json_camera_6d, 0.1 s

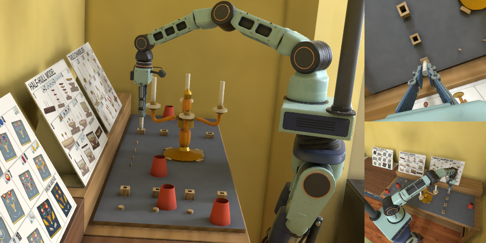R -165 -41 2107, -6 96 26, -11 25 -96, 14. Base. Camera 1418, 6 -96 -26
{"arm": {"position": [-0.165, -0.041, 2.107], "rotation": [0.992, 0.089, -0.088, -0.108, 0.254, -0.961], "gripper": 0.014}, "base": [0.000, 0.000, 0.000]}

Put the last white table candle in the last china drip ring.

{"arm": {"position": [-0.165, -0.045, 2.106], "rotation": [0.992, 0.090, -0.088, -0.108, 0.254, -0.961], "gripper": 0.008}, "base": [0.000, 0.000, 0.000]}
